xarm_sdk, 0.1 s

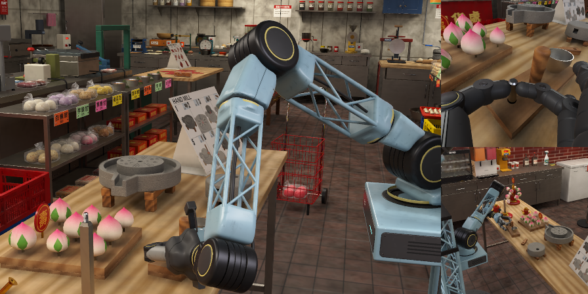R 602 319 61, 55 -80 -25, -82 -57 0, 6, tips 0 -17 158, 30 95 176, 0 12 160, -30 96 176. Camera 313 1403 539, 17 -96 -22, -98 -18 3
arm.set_servo_cartesian([601.6, 319.3, 61.2, 179.1, -75.3, -54.5])
arm.set_gripper_position(34)
arm.move_thumb(0.0, -17.5, 157.9)
arm.move_index(30.3, 95.4, 176.2)
arm.move_middle(0.0, 11.9, 160.0)
arm.move_ring(-30.3, 95.6, 176.2)

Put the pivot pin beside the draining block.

arm.set_servo_cartesian([601.7, 319.5, 57.9, 179.0, -75.3, -54.4])
arm.set_gripper_position(0)
arm.move_thumb(0.0, -11.7, 154.6)
arm.move_index(30.3, 95.2, 176.3)
arm.move_middle(0.0, 3.3, 155.3)
